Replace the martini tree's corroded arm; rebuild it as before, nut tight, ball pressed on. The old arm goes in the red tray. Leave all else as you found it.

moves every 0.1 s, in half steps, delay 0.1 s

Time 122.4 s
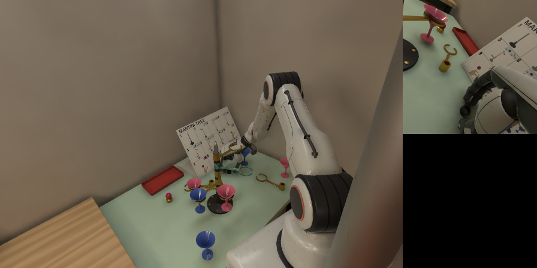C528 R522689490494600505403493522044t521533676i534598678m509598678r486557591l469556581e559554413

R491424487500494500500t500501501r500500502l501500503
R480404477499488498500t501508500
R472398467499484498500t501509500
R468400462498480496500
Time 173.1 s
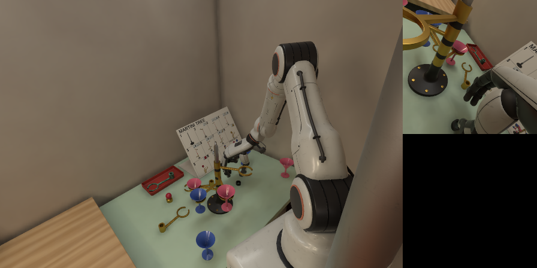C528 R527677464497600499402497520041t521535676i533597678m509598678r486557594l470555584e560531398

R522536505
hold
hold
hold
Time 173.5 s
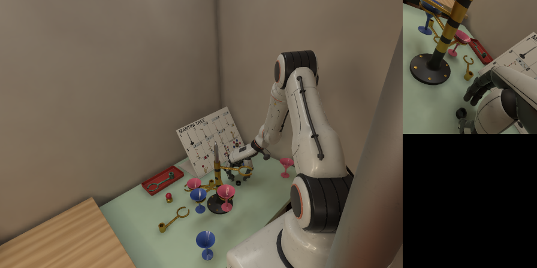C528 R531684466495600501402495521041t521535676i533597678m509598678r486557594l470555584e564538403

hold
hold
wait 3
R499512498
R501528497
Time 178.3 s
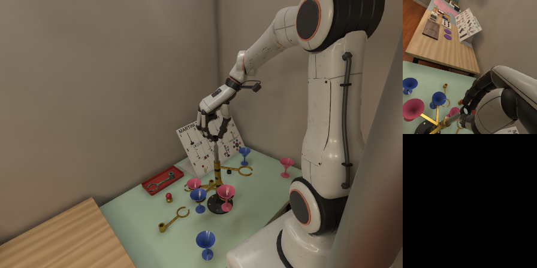C528 R504600433496600499402496478019t522546677i533586678m509585677r485560580l469559572e556504349

R502500499
R500510500497500499500
R501520502496500497500
R501526502
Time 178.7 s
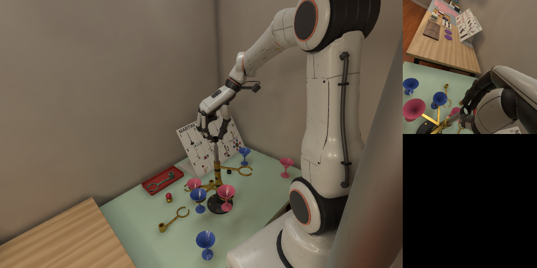C528 R504602433497600498402496478019t522546677i533586678m509585677r485560580l469559572e555504351

R502526499
R501526497
R501528497
R502538499500500500500
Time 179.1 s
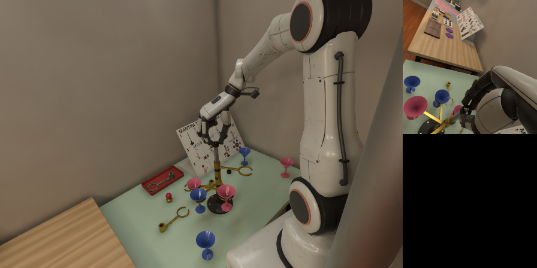C528 R504608433497600497402497478019t522546677i533586678m509585677r485560580l469559572e555505354

R502548499
R502554499
R502556499
R502546499
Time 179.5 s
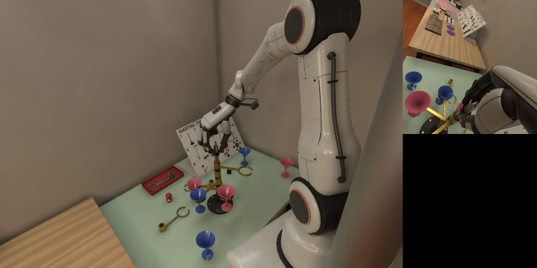C528 R504619433498600496402497478019t522546677i533586678m509585677r485560580l469559572e554506359

R501536497
R501524497
R502518499
R502510499
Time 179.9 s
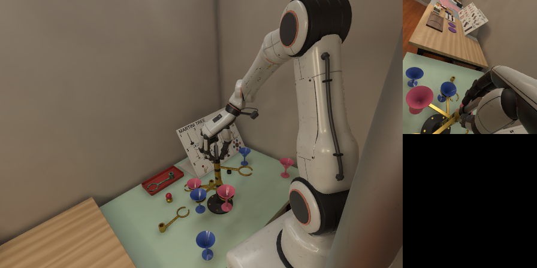C528 R504627433497600497402497478019t522546677i533586678m509585677r485560580l469559572e553507363

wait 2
Rt499504499i500498499m500498500
Rt501500500i500501500m500499500
Rt500499500m500501500
Rt500498500i500502500m500502500
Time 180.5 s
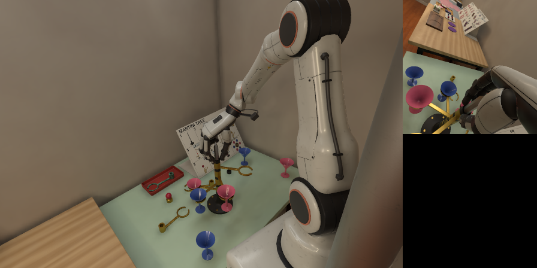C528 R504627433497600497402497478020t522545677i534586678m509586678r485560580l469559572e553508363

Rt500498500i500502500m500503500
Rt500497500i500503500m500503500
Rt500492500i500509500m500508500r500499502l501498504
Rt500493500m500508500r500497509l500498504
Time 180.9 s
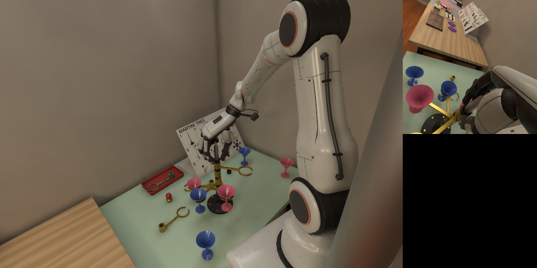C528 R504628433497600497402497478026t522542677i534589678m509589677r485560580l469559572e553508363

Rm500507500r500498508l501497508
Rr500499504l501498506
Ri500501500r500500503l501500504
Rr500500503l501500502
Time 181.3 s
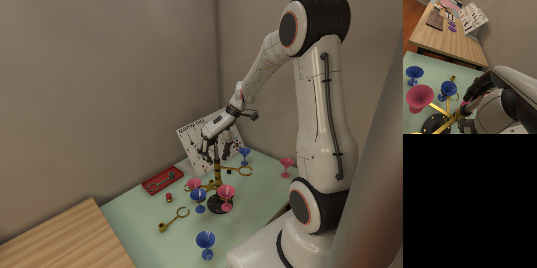C528 R504628433497600497402497478040t522536677i534597678m509597677r486558588l469556581e553508363

R500484500l501500503
R500460500r500500503
R501432497r500500503l500500502
R501410497
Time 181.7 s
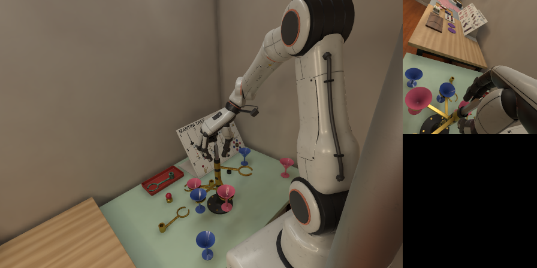C528 R504622433497600497402497478041t522535677i534597678m509597677r486558592l470556584e553507361

R499400498
R496404497
R487426491
R467452483499496498500
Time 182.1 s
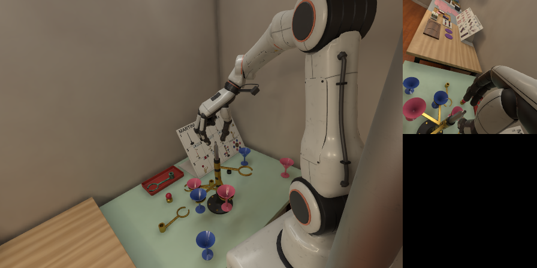C528 R503602433497600498402497478041t522535677i534597678m509597677r486558593l469556584e555504352

R445478474499494498500
R426502463499492498500
R422530460500490500500
R429556464500490500500
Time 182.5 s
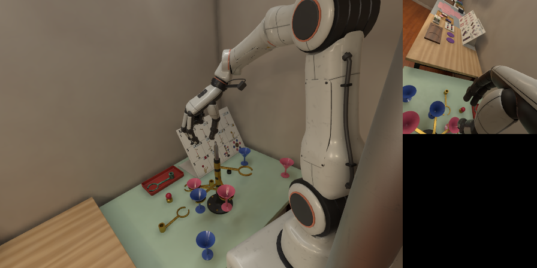C528 R490599426499600498404499473041t522535677i534597678m509597677r486558593l469556584e554504349

R441574471502492499500
R446586473503492501500
R448590472503490501500
R449590474503490501500
